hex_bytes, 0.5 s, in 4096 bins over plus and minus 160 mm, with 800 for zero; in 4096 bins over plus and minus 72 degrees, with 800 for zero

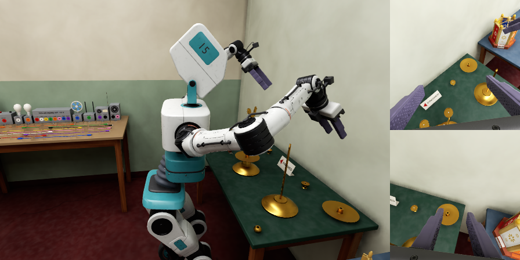R 541 288 797, 66 71 24, 35 0 -94, 48. L 381 170 1174, 64 71 -30, -43 0 -90, 128. Base. Camera 741, 1 34 94, 100 -2 0

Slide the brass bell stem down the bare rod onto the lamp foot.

7FC80B7FE800800800A0480280780280080080000080080089A
